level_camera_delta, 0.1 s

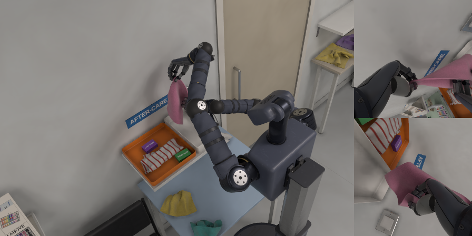R -89 1223 1295, -21 44 88, -97 0 -23, 1, tips 15 40 123, 20 56 125, 4 57 125, -13 53 122, -27 54 109. L -141 1032 1285, -50 74 -45, 67 0 -74, 0, tips 14 -42 123, 21 -57 125, 4 -57 125, -12 -52 121, -28 -55 109. Base. Camera 1763, -9 71 70, 99 13 0

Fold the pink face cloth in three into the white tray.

R501499499499500500499t500508497i500495498m500497499r500500500l500501500 L499500499499514501501t502494498i499505498m500501500l500500500 B500500500
